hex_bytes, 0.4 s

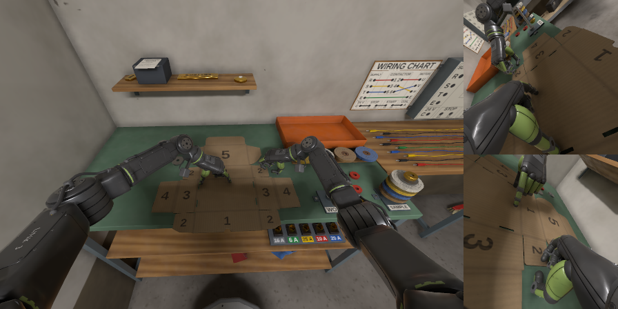R 163 597 520, -14 99 6, -90 -15 41, 10, tips 18 29 106, 18 65 107, 6 44 75, -10 40 66, -21 39 60. L -66 582 449, 0 100 2, -100 0 -8, 73, tips 15 13 123, 15 -106 123, 6 -44 74, -10 -40 66, -21 -39 60. Base. Camera 595, 0 69 72, 100 0 0

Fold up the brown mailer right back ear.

800800800800800800DE58007F881180080080080080080080080080080080080080080080080080080064C8037EA80780086F819800800800800800800800800800800800800
